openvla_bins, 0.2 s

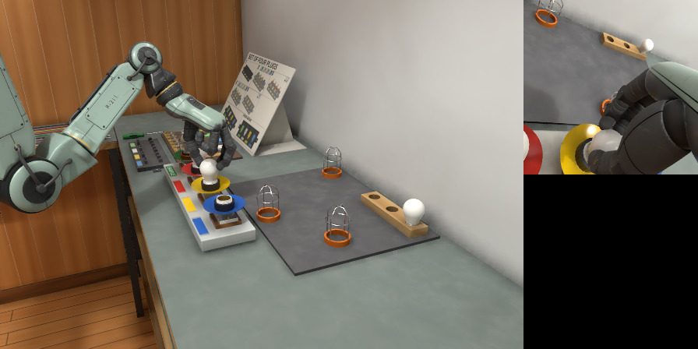R -122 -32 1048, 3 92 40, 98 4 -18, 30, tips 24 32 148, 30 78 149, 8 84 150, -14 52 68. Base. Camera 512, -3 -92 -39

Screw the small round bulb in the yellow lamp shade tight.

127 128 127 128 128 128 34 127 121 130 129 131 128 129 133 130 128 128 128 128 128 128
